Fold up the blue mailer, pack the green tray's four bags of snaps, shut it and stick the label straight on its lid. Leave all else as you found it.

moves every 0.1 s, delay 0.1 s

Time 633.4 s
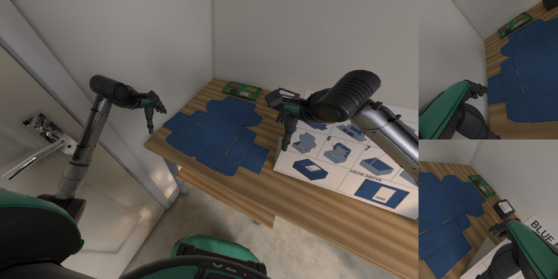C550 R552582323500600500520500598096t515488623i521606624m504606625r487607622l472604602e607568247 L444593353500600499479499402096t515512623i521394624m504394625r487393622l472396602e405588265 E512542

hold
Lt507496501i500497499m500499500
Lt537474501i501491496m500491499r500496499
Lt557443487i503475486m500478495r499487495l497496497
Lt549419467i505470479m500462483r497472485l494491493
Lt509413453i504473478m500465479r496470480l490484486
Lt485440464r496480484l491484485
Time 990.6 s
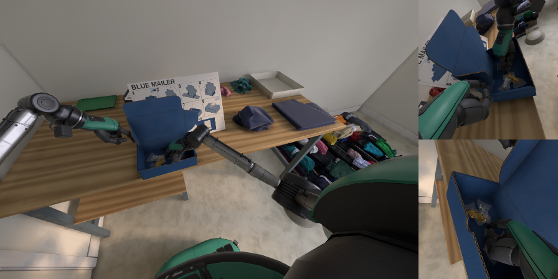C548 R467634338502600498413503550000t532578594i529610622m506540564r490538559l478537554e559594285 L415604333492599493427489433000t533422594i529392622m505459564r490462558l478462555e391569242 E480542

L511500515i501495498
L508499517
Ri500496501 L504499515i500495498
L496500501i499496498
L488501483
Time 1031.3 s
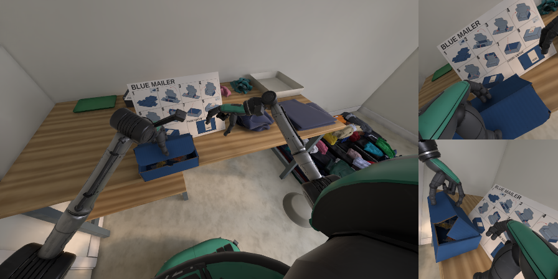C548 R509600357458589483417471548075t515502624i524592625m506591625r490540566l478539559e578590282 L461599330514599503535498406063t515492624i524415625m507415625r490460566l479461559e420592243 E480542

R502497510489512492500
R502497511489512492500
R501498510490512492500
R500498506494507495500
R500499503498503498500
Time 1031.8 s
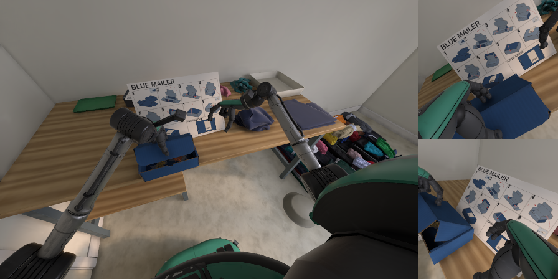C548 R510600362466590473427493568075t515502624i524592625m506591625r490540566l478539559e578586287 L461599330514599503534498406062t515492625i524415625m506415625r490460566l479461559e420592243 E480542

hold
hold
hold
Rt517509502i501509498m500504501r500500501
Rt543531495i502525492m500519501r499500516l501499506
Rt555557479i502536485m499542492r496526548l497508530
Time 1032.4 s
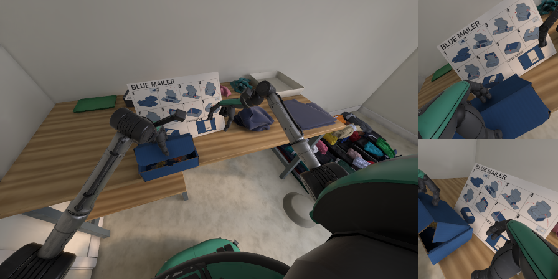C548 R510599362467590473428494569074t526507626i524597624m507594626r490540567l478539560e578586288 L461599330514599503534498406062t515492625i524415625m506414625r490460566l479461559e420592244 E480542

Rt537574460i502535480m498549482r493577547l487542544
Rt497574454i501524482m498535481r493597515l480578521 Lt500498499
Rt485545470i501514487r496572486l484569498
Ri500505495m499508493l494532489
Rt492503501i500497503m500496504r500508493l499508493 Lm500501500
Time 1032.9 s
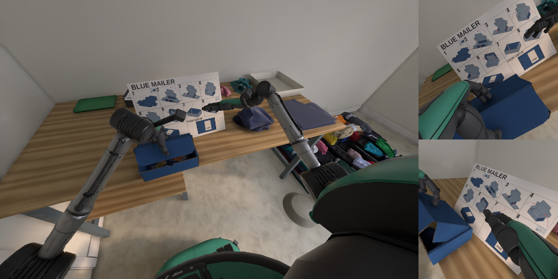C548 R510600362467590473428494569030t565598576i527640601m505648607r483632609l460609597e578586288 L461599330514599503534498406062t515492624i524415625m506415625r490460566l479461559e420592243 E480542

Rt493494509i502490510m500448522r501478513l501494504
Rt488486515i502478517m501401501r505424512l508458511
Rt481481515i502475517m501405457r507402473l516425489
Rt481484509m500446442r506431444l516435459 Lt499499501
Rt486493503i500490505r503476447l514469455
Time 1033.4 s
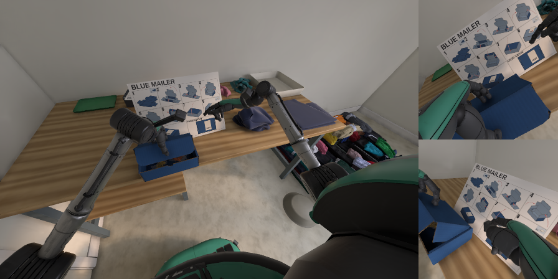C548 R510600362467590473428494569000t542585592i529616619m505543591r489546597l469550594e578586288 L461599330514599503534498406062t515492624i524415625m506415625r490460566l479461559e420592243 E480542

Rt494496502m500499488l505496475
Rt498497501m500500494r500498494
R496500500500500499500t500497502i500499500m500501495r500500498l500500497
R478503500498499496500t500498500
R458506501497497492500l500500498 Lt500499500
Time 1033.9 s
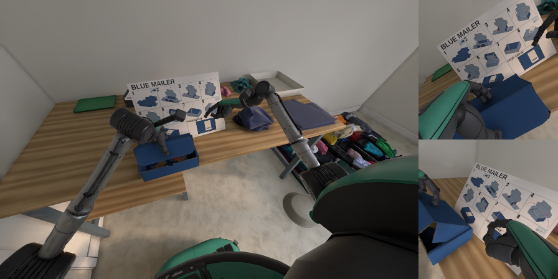C548 R509600362468591473428494569000t533579595i529610621m505540565r490537559l478537557e578586288 L461599330514599503535498406062t515492625i524415625m506415625r490460566l479461559e419592244 E480542

R448508501496496489500
R450507502496496488500l500501499
R456505502497494487500l500501499 Lm501500500
R462503501498491485500 Lm501500499
R464502501498490483500
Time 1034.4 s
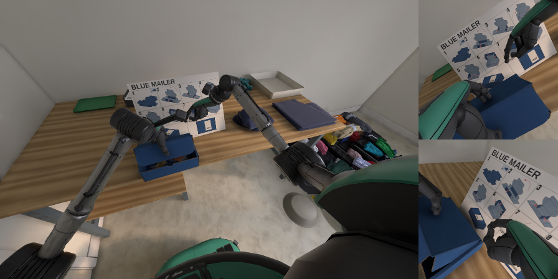C548 R488603363487593465423512563000t533578594i529610621m505540564r490538559l478537555e561580300 L461599330514599503535498406062t515492625i524415625m506415625r490460566l479461559e420592243 E480542

R464502501498490483500 Lt500500499m499500500
R463503501498490484500 L500500499503499501500
R464506498499491485500 L500499498507499502500
R469515491500494489500 L501498498509499503500
R476524484500497495500 L501498498509499503500
